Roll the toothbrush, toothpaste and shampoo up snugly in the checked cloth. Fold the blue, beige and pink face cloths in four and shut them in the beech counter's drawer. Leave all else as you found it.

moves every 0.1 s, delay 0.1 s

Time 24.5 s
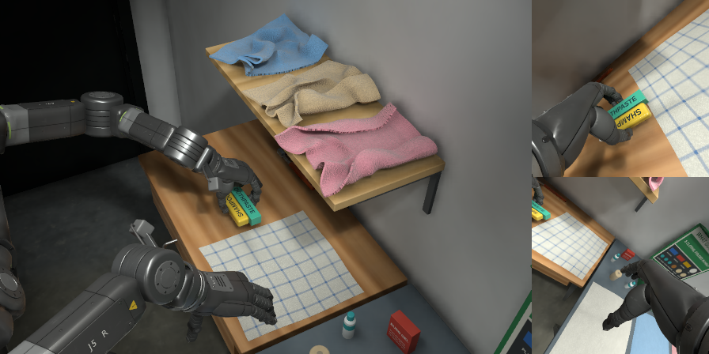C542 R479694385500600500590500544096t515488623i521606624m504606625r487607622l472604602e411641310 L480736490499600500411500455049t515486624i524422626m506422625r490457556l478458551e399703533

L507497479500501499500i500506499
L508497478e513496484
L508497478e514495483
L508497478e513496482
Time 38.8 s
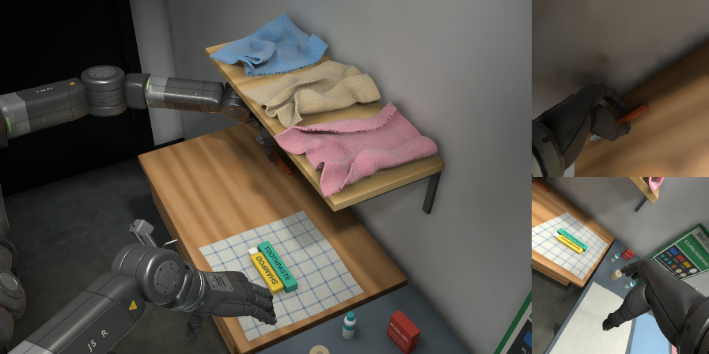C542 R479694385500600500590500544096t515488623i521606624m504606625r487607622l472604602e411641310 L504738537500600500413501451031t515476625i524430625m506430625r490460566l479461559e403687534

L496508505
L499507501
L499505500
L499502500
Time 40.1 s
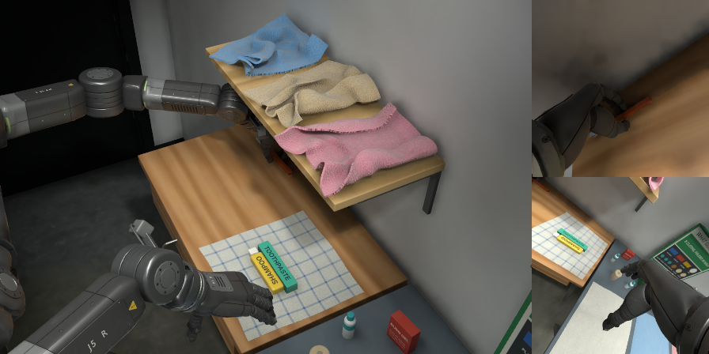C542 R479694385500600500590500544096t515488623i521606624m504606625r487607622l472604602e411641310 L502742540500600500413500451018t515470625i524437626m506437625r490460566l479461559e401690536

Li500506500m500505500
Lt500495500i500506500m500506500
Lt500497499i499502499m500501499
Lt501492497i499503498m500502498r500499499l500500499
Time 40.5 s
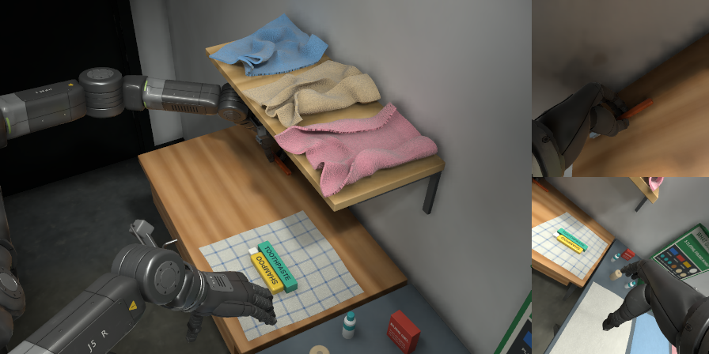C542 R479694385500600500590500544096t515488623i521606624m504606625r487607622l472604602e412641310 L502742540500600500413500451010t515467625i524442626m507442626r490460566l479461559e401690535

Lt501487496i499504498m499504497r500500497l500500497
Lt501486496i499505498l501500497
Lt501488496m499505498r500500497
Li499506498r500500497l501499497
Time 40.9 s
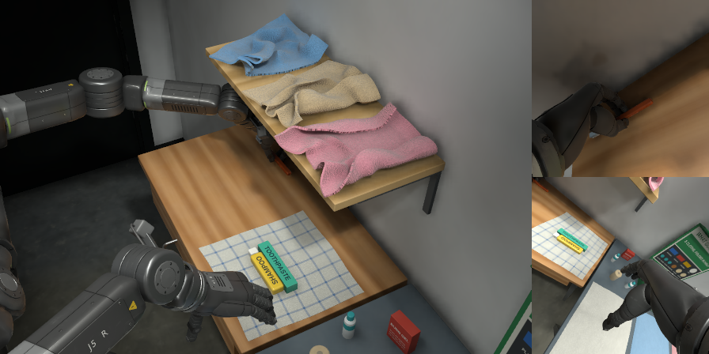C542 R479694385500600500590500544096t515488623i521606624m504606625r487607622l472604602e411641310 L502742540500600500413500451009t515466624i524442625m506442625r490460563l479461557e401690535

hold
Lr500500497
L499499500r500500497l500500498
L498498499
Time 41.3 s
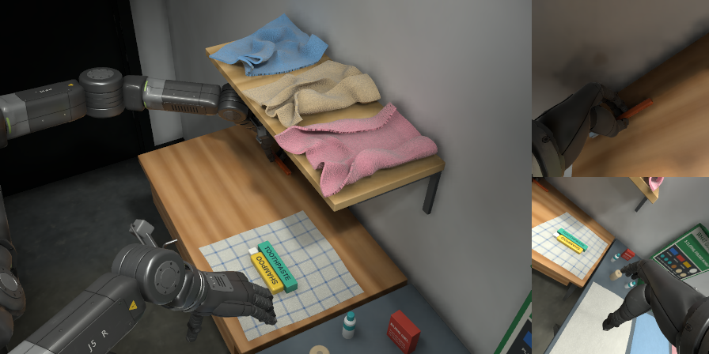C542 R479694385500600500590500544096t515488623i521606624m504606625r487607622l472604602e411641310 L502742540500600500413500451009t515466624i524443625m506442625r490460560l479460554e401690536

L497495498
L496491496r499499498l500499499
L495487493
L495489489
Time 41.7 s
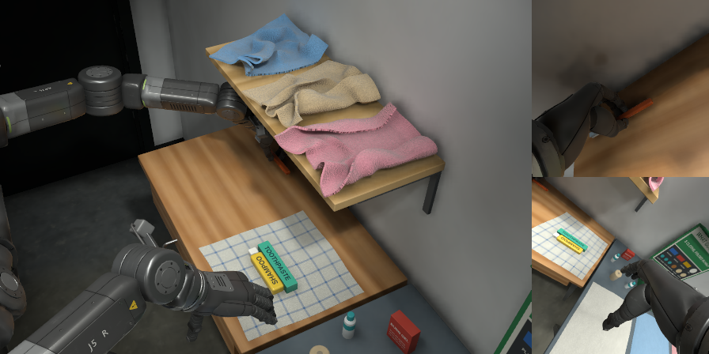C542 R479694385500600500590500544096t515488623i521606624m504606625r487607622l472604602e411641310 L501740539500600500413500451009t515466624i524442625m506442625r490460558l479460552e401689536

L495492486r500499499l500499499
L495494483
L496493481500501500500e501494500
L497494479r500498499
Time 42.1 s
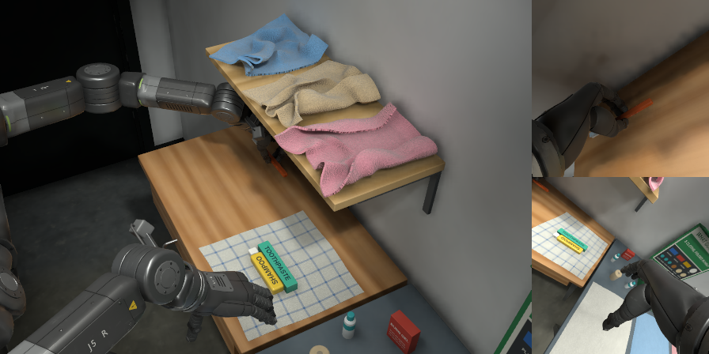C542 R479694385500600500590500544096t515488623i521606624m504606625r487607622l472604602e411641310 L499737532500600500413500451009t515466624i524442625m506442625r490459556l478459551e400688538

L497495477
L498496475
L499496475
L499495474
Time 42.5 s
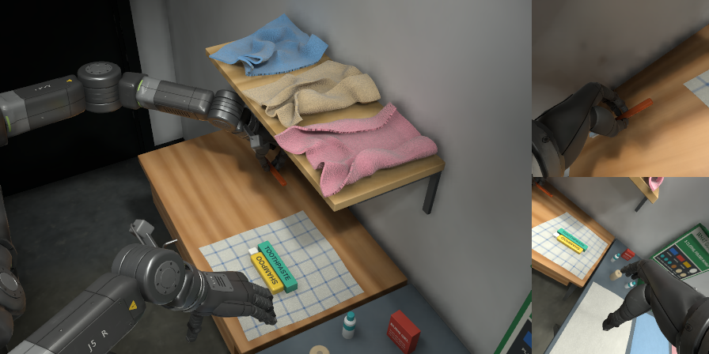C542 R479694385500600500590500544096t515488623i521606624m504606625r487607622l472604602e411641310 L499736522500600500413500452009t515466624i524442625m506442625r490457556l478458551e401687536

L499496473
L500496472
L501497472
L500497472e510496488
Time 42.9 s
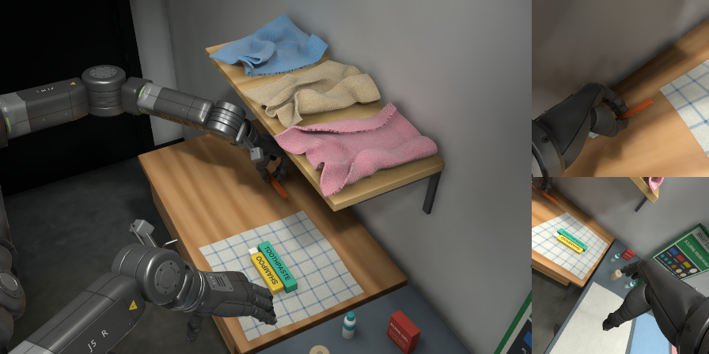C542 R479694385500600500590500544096t515488623i521606624m504606625r487607622l472604602e411641310 L499734510500600500413500452009t515466624i524442625m506442625r490457556l478458551e404687533

L500498472
L500497472
L500498473
L499497474
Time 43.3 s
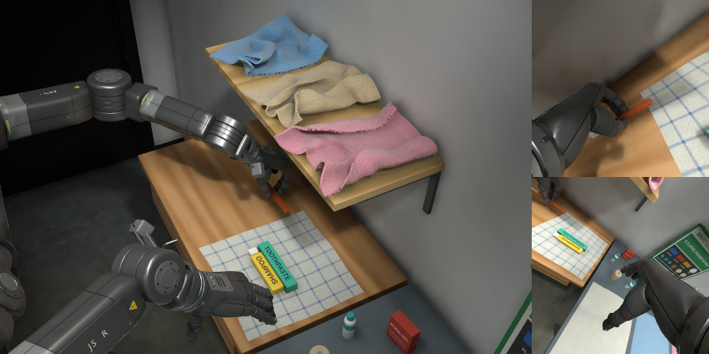C542 R479694385500600500590500544096t515488623i521606624m504606625r487607622l472604602e411641310 L500734498500600500412500452009t515466624i524442625m506442625r490457556l478458551e408686527

L499497474
L499497474
L499498474
L499498474e509497484
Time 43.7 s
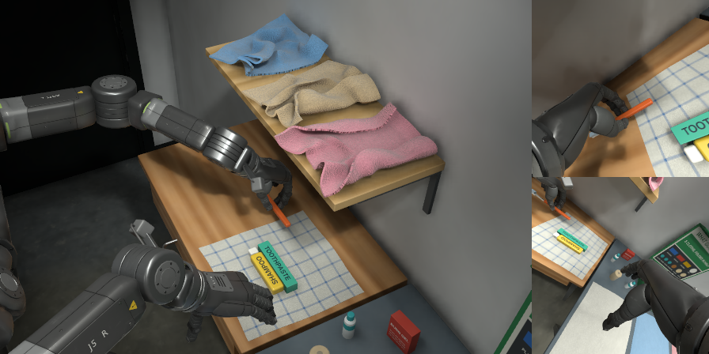C542 R479694385500600500590500544096t515488623i521606624m504606625r487607622l472604602e411641310 L500733486500600500412500452009t515466624i524442625m506442625r490457556l478458551e412686522

L499497474e509496483
L499497473e508497483
L498498472
L498498473
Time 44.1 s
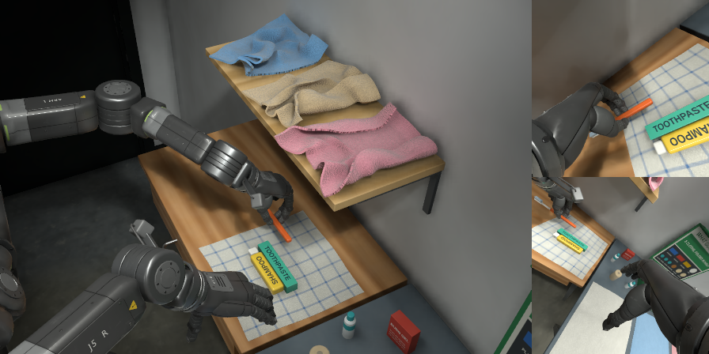C542 R479694385500600500590500544096t515488623i521606624m504606625r487607622l472604602e411641310 L500733475500600500412500452009t515466624i524442625m506442625r490457556l478458551e415685515

L499497473
L499497474
L498498474
L498498475
